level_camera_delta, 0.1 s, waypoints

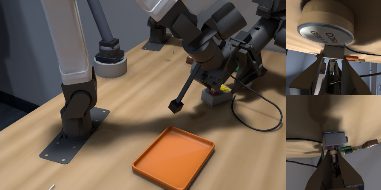R 177 362 629, 48 66 58, -76 -1 65, 17. L 224 377 664, -68 61 -41, 49 -4 -87, 44. Camera 409, 0 52 85, 100 0 0

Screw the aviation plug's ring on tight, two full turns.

R498500503500581501490 L500500500499500499490
